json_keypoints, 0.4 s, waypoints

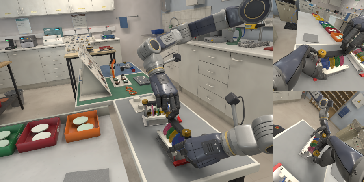R 478 -121 964, 0 0 -100, -9 100 0, 24, tips 14 27 124, 23 66 125, 7 67 125, -9 40 64, -22 40 57. L 475 -6 897, 2 -76 -65, -100 -2 -1, 61, tips 16 4 125, 16 -98 126, 6 -45 63, -11 -43 56, -22 -42 51. Base. Camera 712 428 1274, -21 -91 -35, -96 25 -8
{"right": {"points": [477.6, -121.4, 1084.0, 479.6, -143.1, 964.0, 475.5, -99.0, 964.1], "thumb": [14.4, 27.2, 124.0], "index": [23.4, 66.3, 125.0], "middle": [6.6, 66.6, 124.9], "ring": [-9.5, 40.5, 64.0], "little": [-21.7, 40.1, 57.5]}, "left": {"points": [472.9, 85.5, 974.6, 434.7, -6.9, 896.9, 515.8, -5.4, 897.5], "thumb": [15.6, 4.2, 124.7], "index": [16.4, -98.4, 126.0], "middle": [6.0, -45.4, 62.6], "ring": [-10.5, -42.9, 56.0], "little": [-22.2, -41.6, 50.5]}, "base": [0.0, 0.0, 0.000]}

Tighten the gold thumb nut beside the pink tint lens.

{"right": {"points": [476.2, -120.8, 1083.9, 494.1, -133.7, 963.9, 458.4, -107.3, 963.9], "thumb": [15.5, 27.1, 124.1], "index": [23.8, 66.2, 125.0], "middle": [6.6, 66.7, 124.8], "ring": [-9.5, 40.4, 64.8], "little": [-21.7, 39.1, 58.4]}, "left": {"points": [473.6, 85.1, 973.2, 441.3, -6.9, 895.7, 507.8, -6.4, 895.9], "thumb": [13.8, -29.8, 124.7], "index": [17.5, -62.5, 126.9], "middle": [6.1, -45.5, 62.6], "ring": [-10.7, -43.1, 56.0], "little": [-21.9, -41.7, 50.4]}, "base": [0.0, -0.1, 0.000]}
